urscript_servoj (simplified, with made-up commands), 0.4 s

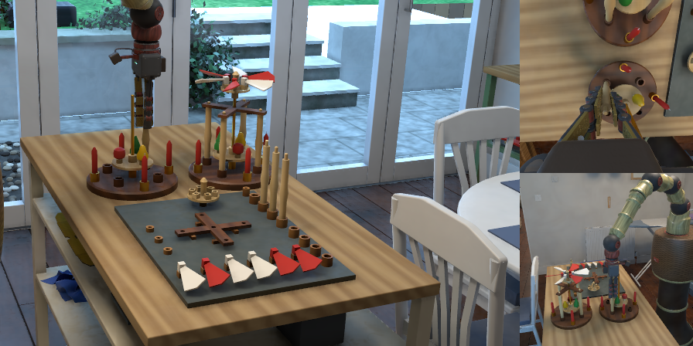R joints -24 49 22 63 0 46 35, 694 294 952, 0 0 -100, -19 -98 0, 14. Torso joints 381. Base. Camera -308 -1543 1561, 56 75 -33, 81 -58 5
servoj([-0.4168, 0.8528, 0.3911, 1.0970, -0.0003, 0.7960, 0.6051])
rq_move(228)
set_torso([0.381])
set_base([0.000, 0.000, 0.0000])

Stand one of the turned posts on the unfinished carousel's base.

servoj([-0.4164, 0.8555, 0.3916, 1.0956, -0.0003, 0.7948, 0.5968])
rq_move(201)
set_base([0.000, 0.000, 0.0001])
